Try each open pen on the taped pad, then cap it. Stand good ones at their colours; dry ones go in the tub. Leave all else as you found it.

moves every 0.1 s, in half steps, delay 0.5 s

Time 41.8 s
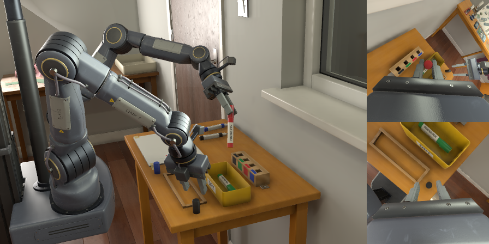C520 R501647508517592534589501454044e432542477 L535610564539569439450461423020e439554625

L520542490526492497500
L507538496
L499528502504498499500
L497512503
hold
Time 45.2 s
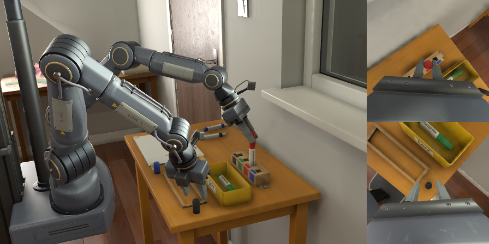C520 R501649508517593534589500454044e434543476 L550631557549585480461501408020e449563594

hold
L496500501500500500510
L496500501500500500509
hold
hold
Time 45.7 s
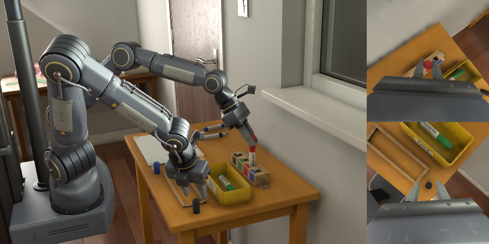C520 R501649508517593534589500454044e434543476 L550634557549585480461501408020e450564594

L498494501
L498470501
L497442503
L492428523
L483428546498496501507
L475450577499492502500
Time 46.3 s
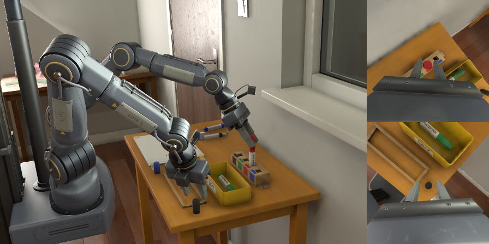C520 R501649508517593534589500454044e434543476 L550634557548585480461501408029e450564594

L468480596501488502500
R498498501 L466504606501484504500
L466512604500480506500
L464520605500474506500
L463524603500472506500
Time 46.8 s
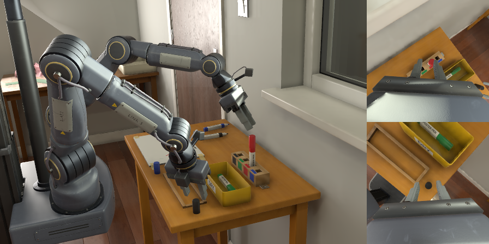C520 R501649508517593534589500454044e434543476 L548621561549585481462500407029e446559598

L463528603500470508500
L465530602500470508500e487490512
L465532602502470508500e490494511
L466536604502468508500
L465540602500470508500
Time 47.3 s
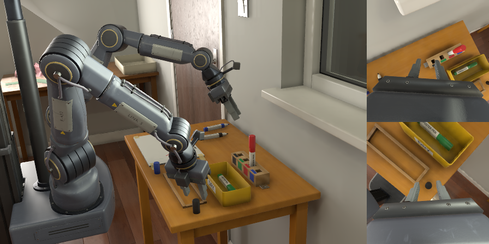C520 R501649508517593534589500454044e434543476 L539622590548587490481499402036e438550609

L466544598500472508500
L467546594502476506500
L469552591501480504500
L469562585501484504500
L474570571499490504500
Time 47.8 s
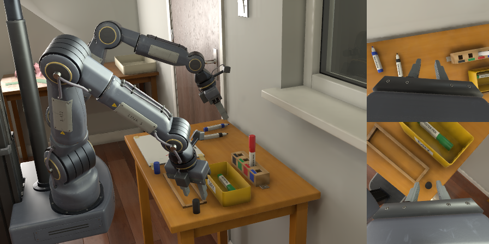C520 R501649508517593534589500454044e434543476 L532630615543590501505499400036e433548614

L481566546501494502500
L491552521
L497530503
hold
hold
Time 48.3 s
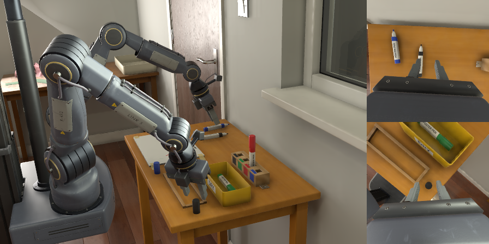C520 R501649508517593534589500454044e434543476 L523645641537593510527500404036e435550621

hold
hold
hold
L500498500
hold
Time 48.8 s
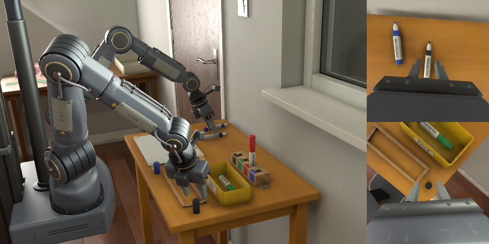C520 R501649508517593534589500454044e434543476 L522655645536593511528500404036e439554624

hold
hold
R498524501 L496514499
R500548500 L493528498
R501552502 L493532498
R501536502 L496524499
R498518501 L496512501
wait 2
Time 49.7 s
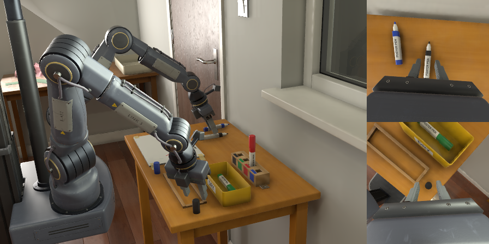C520 R501651508517593534589500454044e435543476 L522655645536593511528500404036e440554624

R496498501498500501460 L498500501498498501464
R498498501498500501460
R498498501500500500460 L499500502500500500500
L499498502
hold
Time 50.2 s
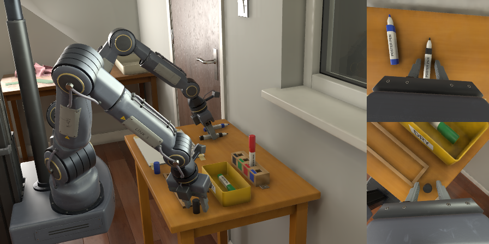C520 R502660508517593534589500454044e441547472 L521661645536593511528500404036e442556624

R498498501499500498470 L498498501
hold
hold
hold
hold
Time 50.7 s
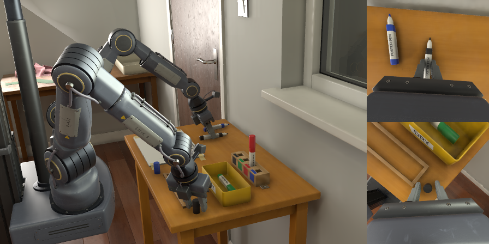C520 R502660508517593533589500454037e441547472 L521661645536593511529500404016e442556625

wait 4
R498478501501500502500 L496472499
R497458503503500503500 L491446496499502504500
R495450512511496511500 L470432489497506513500
R495452520520494520500 L449436481496508524500
R496454530526492526500 L431442475496510532500
R495456535526492528500 L420452472497512536500
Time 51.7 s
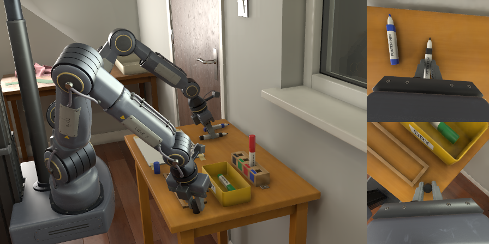C520 R502660508517593533589500454020e441547472 L521661645536593511529500404016e442556625

R496458540528492528500 L415462469495512536500
R497460542528492528500 L413468468495512536500
R497462542528492528500 L411474468495512536500
R497464544526492528500e543538474 L408478467495512536500
R497464544526492528500 L406480465496512538500
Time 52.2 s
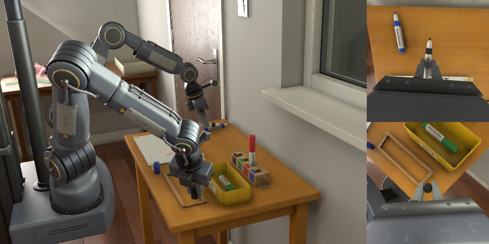C520 R501648512504589545589517458020e439546473 L512646641522597507523502403016e433549624

R498466546528492528500 L406484465496514538500e490490486
R498466546528492528500 L406492467495512536500e492492486
R498466546528492528500 L404498466495512536500
R498466546528492528500 L406510467496512538500
R498466548528492528500 L416520471495512536500
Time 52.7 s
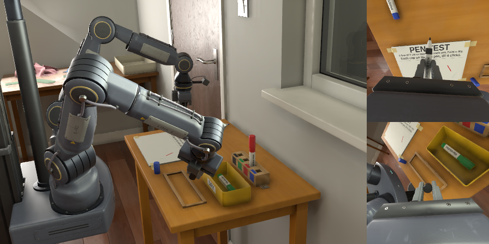C520 R501638523479574564584548473020e448554467 L490638633491600503512504401016e426544623

R500466548526492528500 L437536480496510530500
R500466546526492526500 L460544488497508521500
R501470543523494523500 L480542495
R500474539517496518500 L494528500499500502500
R499484525509498510500 L498514501
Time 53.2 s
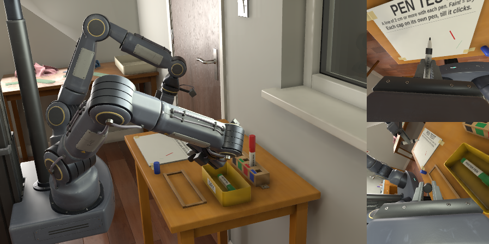C520 R501629534458548577570571494020e461565463 L466637624460592503499503400016e423542620

L498504501500500500500
R498498501 L498500501
hold
hold
hold
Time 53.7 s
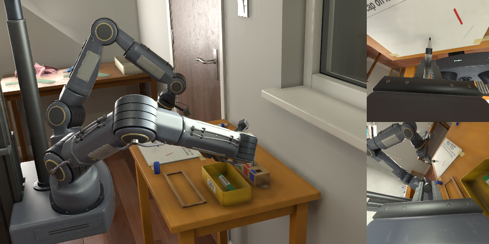C520 R502622546446520582552584514020e471575464 L457646621445584504494500400016e430545619

L498502501
L498504501
L498508501
L498508501
L498508501
L498498501
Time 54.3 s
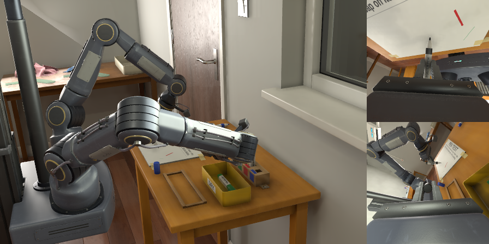C520 R502621547445518582551585515020e472576464 L457647621445584504494500400016e430546618

hold
hold
hold
hold
hold
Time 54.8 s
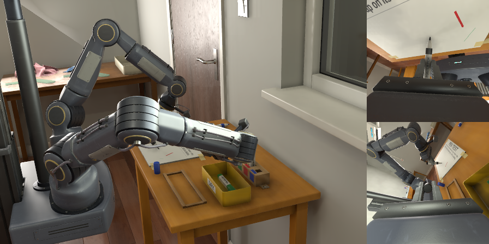C520 R501621547445518582551585515020e472576464 L457648621445584504494500400016e431546618

L501502502
L504504501
L508504500
L515504500
L516504500
L516504500
L516504500
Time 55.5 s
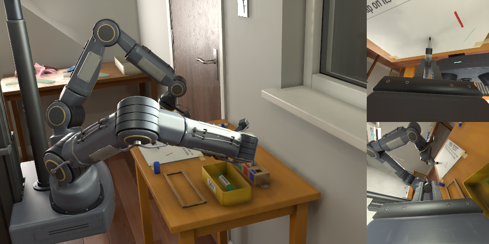C520 R502621547445518582551585515020e472576464 L457648621445584504493500400016e431546618

L516504500
L515504500
L515504500
L515504500
L515506500
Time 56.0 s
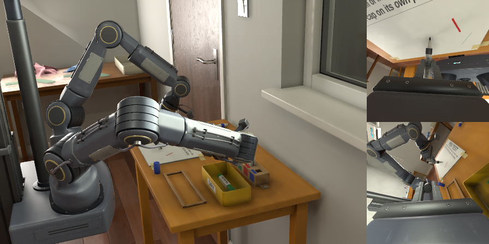C520 R502621547445518582551585515020e472576465 L460648621445583504494500400016e433548618

L516506500
R499496504 L518502499
R501482520 L522486498499502496500
R504468538 L524468496496502493500
R503464543 L525460485491506484500
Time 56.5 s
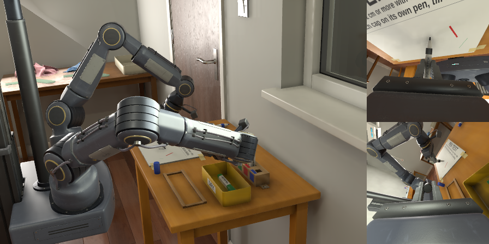C520 R502621547445518582551585515020e472576465 L464648621445583504494500400016e436549617

R502470537 L526462474487508475500
R499480521 L526466464483510469500
R498492509 L524468458482512465500
L521472455482512465500
L520474451480512466500
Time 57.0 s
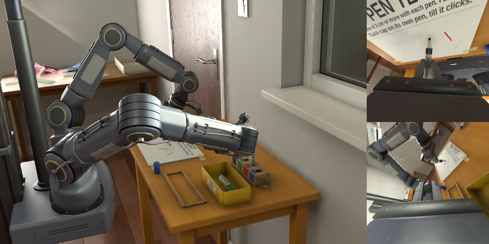C520 R503617552445518581551585515020e473575466 L470644620448585503492498400016e436550617

L519478449480512466500
L517478446480512466500
L515480446482510465500
L516480444482510465500
L515482446480512466500
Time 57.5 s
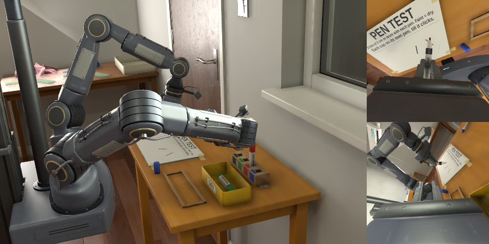C520 R503614555445518582551585515020e474574469 L476636609474596493480488403016e424543620

L514482444480512466500
L512482445482512465500
L511480441482512465500
L510482444481512468500
L510482444480512466500
